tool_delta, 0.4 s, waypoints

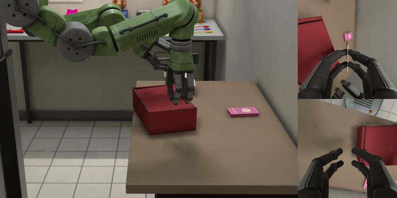R 92 486 1287, 0 100 0, -25 0 97, 21, tips 18 -18 147, 18 18 147, -18 18 146, -18 -18 147. L 78 435 1472, 80 60 -3, 60 -80 -4, 0, tips 19 7 146, 18 -5 147, -18 -4 146, -18 7 146. Base. Camera 625, 0 36 93, 100 0 0

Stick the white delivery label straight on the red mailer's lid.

R476568502500520499499t500500500i500500500m500500500r500499500 L472459470484531480500t500491496i500512495m500511495r500487494 B500500500
